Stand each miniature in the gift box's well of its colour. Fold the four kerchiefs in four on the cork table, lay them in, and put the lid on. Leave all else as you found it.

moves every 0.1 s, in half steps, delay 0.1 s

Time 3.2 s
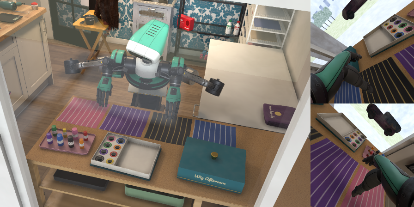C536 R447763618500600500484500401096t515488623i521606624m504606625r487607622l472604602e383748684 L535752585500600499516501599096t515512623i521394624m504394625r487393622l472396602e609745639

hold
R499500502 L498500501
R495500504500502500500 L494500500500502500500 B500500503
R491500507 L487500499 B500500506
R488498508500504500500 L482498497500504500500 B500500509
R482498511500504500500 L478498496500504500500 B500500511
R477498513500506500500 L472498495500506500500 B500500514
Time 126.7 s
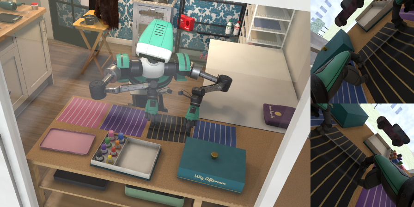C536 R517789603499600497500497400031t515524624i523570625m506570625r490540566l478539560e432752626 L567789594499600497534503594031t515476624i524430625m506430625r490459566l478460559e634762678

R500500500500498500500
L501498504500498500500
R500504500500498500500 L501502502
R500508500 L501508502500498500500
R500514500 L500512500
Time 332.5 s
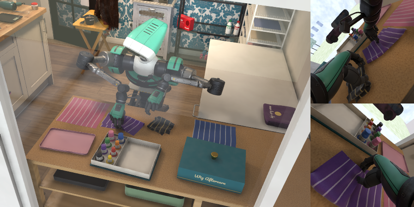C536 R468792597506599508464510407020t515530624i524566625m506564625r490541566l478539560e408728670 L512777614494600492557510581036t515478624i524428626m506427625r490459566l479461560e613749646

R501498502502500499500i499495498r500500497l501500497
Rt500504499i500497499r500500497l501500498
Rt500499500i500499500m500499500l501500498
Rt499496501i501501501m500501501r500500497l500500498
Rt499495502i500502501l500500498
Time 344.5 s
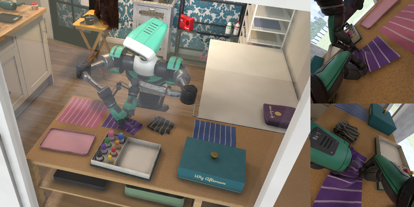C536 R469786594498598518583512446000t515541626i525547625m509551627r490543556l478542551e405744667 L475792615498600495529505596000t514460625i524453624m506448627r490460562l479460556e567749619

Ll500500498
L501502504r500499497l500499498
Ll500499498
Lr500499498l500499498
L501500502
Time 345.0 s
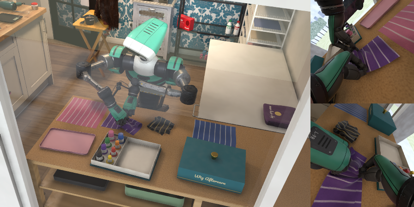C536 R469786594498598518583512446000t515541626i525547625m509551627r490543556l478542551e405744667 L475792616498600495529505596000t514460625i524453624m506447627r490459558l479460553e567749619

Lr499499499l500499499
hold
Lr500499499
Lr500499499
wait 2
R500496500 L501496502t503479492i496508497m499512494
R500494500 L502490501t503478491i496509496m499513493
R500490500 L502482501498498501500
R500488500 L503476503t503478491
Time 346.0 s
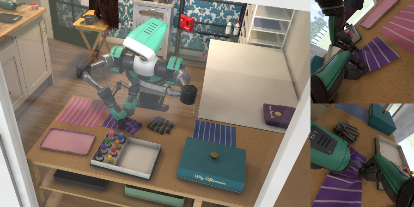C536 R469786594498598518583512446000t515541626i525547625m509551627r490543556l478542551e405744667 L475791616498600495529505596000t514459625i523454624m508447627r490457556l478458551e567748619

R500486500 L501474504496496501500
R500488500 L501474502
R500488500 L501476502496498501500
R501490502 L502480501498498501500
R502492501 L502484501498498501500
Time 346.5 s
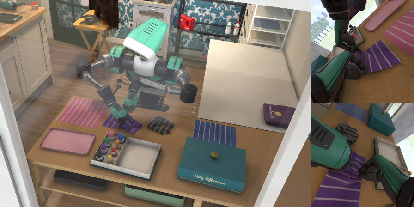C536 R469783594498598518583512446000t515541626i525547625m509551627r490543556l478542551e405743667 L476785616498600493527508596000t515459625i524454624m509447627r490457556l478458551e566746619

R500494500 L501488502
R500496500
L500498500
hold
hold
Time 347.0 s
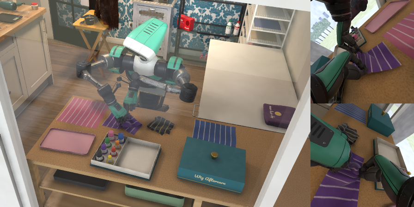C536 R469782594498598518583512446000t515541626i525547625m509551627r490543556l478542551e405743667 L476783616498600492526508596000t515459625i524454624m509447627r490457556l478458551e566745619

hold
R500494500502506499500 L501490502498500501500
R499488498506514500500 L501478502496500501500e501482502
R499482498508524500500 L501464502494500502500
R499478498511528501500 L501458502492500502500
R499476498513532501500 L501454502492500502500
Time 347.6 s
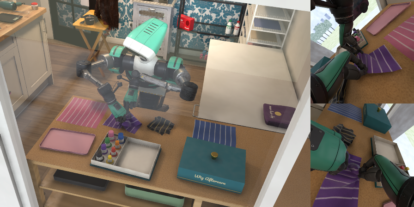C536 R469780594500597523576515437000t515541626i525547625m509551627r490543556l478542551e405741667 L476778616497599489526511596000t515459625i524454624m509447627r490457556l478458551e566743620

R499474496513532501500 L502452501492500502500
R499476496513532501500e506478500 L502452499492500502500
R498474499513532501500e505476503 L502452499494500502500
R498474501515532500500e507474502 L500452500494502502500t502478491
R500472500515530500500 L500452500
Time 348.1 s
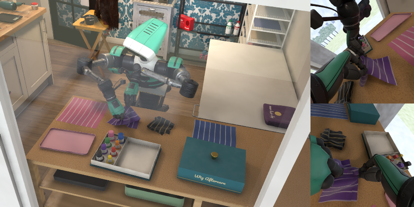C536 R469773594508594533556523421000t515541626i525547625m509551627r490543556l478542551e407736667 L476767616495598483526518595000t515459625i523456623m509447627r490457556l478458551e566738620

R502470499516530504500 L499454498496502501500
R501464498517528508500 L501452496496502501500
R502462499517528510500 L501452498494502502500e502474508
R504462501517526510500 L501454498494502502500
R502464501517524510500 L501458498
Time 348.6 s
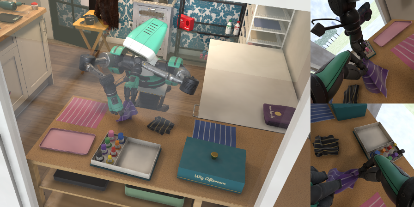C536 R469765594513589543534537413000t515541626i525547625m509551627r490543556l478542551e411730666 L476755615494598479527522594000t515459625i524455624m509447627r490457556l478458551e566733622

R502470501517522508500 L501464498498502501500
R502478501512516505500 L501472498498502501500e504482505
R502484501507512504500 L499480498e505478509
L500488500498500501500
R500494500
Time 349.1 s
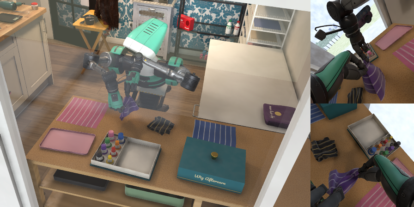C536 R470759594516585550518548414000t515541626i525547625m509551627r490543556l478542551e418726664 L476748614493597477528524593000t515459625i524455624m509447627r490457556l478458551e567728623

hold
hold
hold
hold
hold
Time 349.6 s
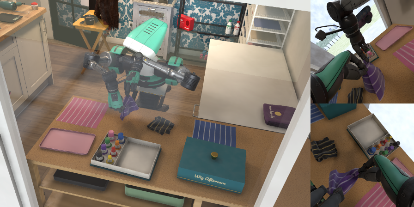C536 R470759594515585550518548414000t515541626i525547625m509551627r490543556l478542551e418725664 L476748614493597477528524593000t515459625i524455624m509447627r490457556l478458551e567727624

hold
hold
hold
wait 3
R501510504502492493500
R502522506505484488500
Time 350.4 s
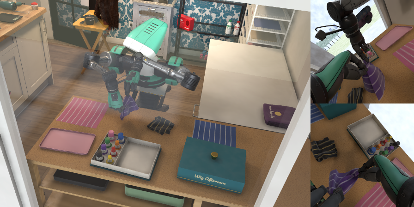C536 R470759594515585550518548414000t515541626i525547625m509551627r490543556l478542551e418725664 L476747614493597477528524593000t515459625i524455624m509447627r490457556l478458551e567727624

R502530506506480484500
R502528506506482484500
R501518504503488489500
hold
hold
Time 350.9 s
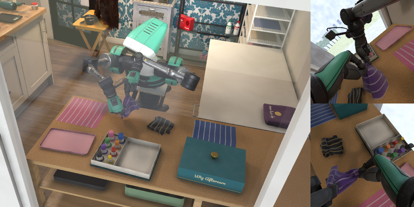C536 R470764596518581556535548420000t515541626i525547625m509551627r490543556l478542551e416731663 L476748614493597477528524593000t514459625i524455624m509447627r490457556l478458551e567727624

hold
hold
Rt502525491i496492497m496488493
Rt501508497i500505501m498501497r500498503l500499501
Rt500485500i501520502m500517500r500498507l501498505
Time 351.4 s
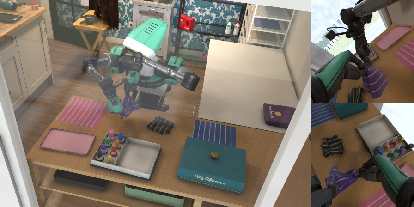C536 R470764596518581556535548420000t515541626i525548625m504550627r490543556l478542551e416731663 L476748614493597477528524593000t514459625i524455624m509447627r490457556l478458551e567727624

Rt500477499i500529500m502528499r500498506
Rt500474499i498525499m501525499l500499504
Rt500482498r500500502
Rt500492499m500504499r500500502l500500502
Ri500501500r500500502
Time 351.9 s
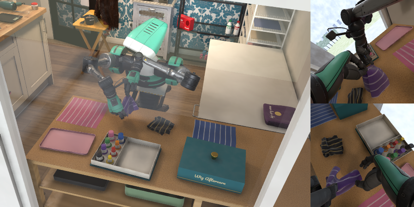C536 R470765596518581556535548420049t516515624i524579625m506580625r490541563l478540557e416731663 L476747614493597477528524593000t514459625i523455624m509447627r490457556l478458551e567727624

Rm500499500r500500502l501500502
hold
Rr500499501
Rr500499501l500500501
R499500498499498498500
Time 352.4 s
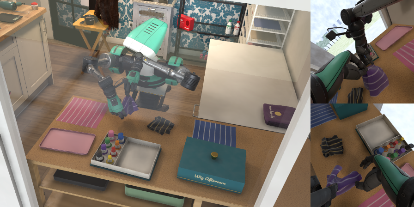C536 R470765596518581556535548420050t515514624i524579625m506579625r490540566l479539559e416731663 L476747614493597477528524593000t514459625i523455624m509447627r490457556l478458551e567727624

R498500494498490494500
R496500487497482488500
R492498479495476483500
R492498477494470479500
R494496479492468479500
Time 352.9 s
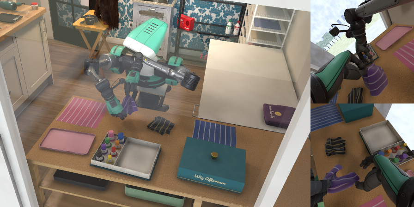C536 R469764593518581556550542424050t515514624i524579625m506579625r490540566l479539560e418734661 L476748614493597477528524593000t514459625i523455624m509447627r490457556l478458551e567727624

R496496485492468479500
R497492490492468477500
R499492496492468477500
R500490500490468480500
R501490502490468480500
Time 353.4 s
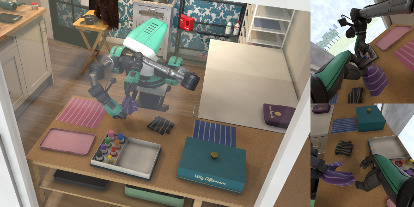C536 R469763590517581555576525440050t515514624i524579625m506579625r490540566l479539560e427738656 L476747614493597477528524593000t514459625i523455624m509447627r490457556l478458551e567727624

R501490502493468481500
R501490504493472483500e597492483
R504492505495482489500e570492491
Re528496496
hold
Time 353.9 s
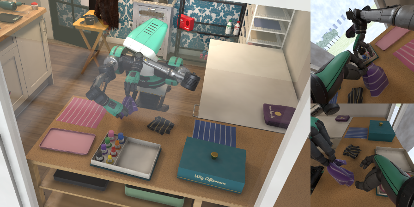C536 R469761590517582554589510456050t515514624i524579625m506579625r490540566l479539560e443737653 L477748614493597477528524593000t514459625i523455624m509447627r490457556l478458551e567728624

hold
hold
hold
hold
hold
